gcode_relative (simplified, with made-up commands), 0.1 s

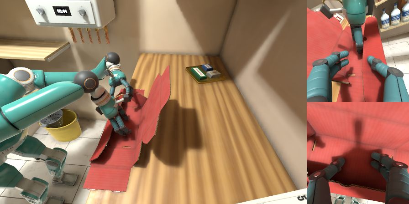R 699 62 23, 41 8 -91, 32 -94 6, 64, tips 0 -41 146, 12 40 146, -12 40 147. L 656 162 61, 40 -80 -44, -85 -15 -51, 44, tips 0 32 146, 12 -30 146, -12 -30 146. Base. Camera 861 -305 492, -10 74 -66, 99 14 1

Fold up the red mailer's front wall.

T1 G91 G1 X0.0 Y0.0 Z0.0 A0.0 B0.0 C0.0 S65.3
T2 G91 G1 X0.0 Y0.0 Z0.0 A0.0 B0.0 C0.0 S28.9
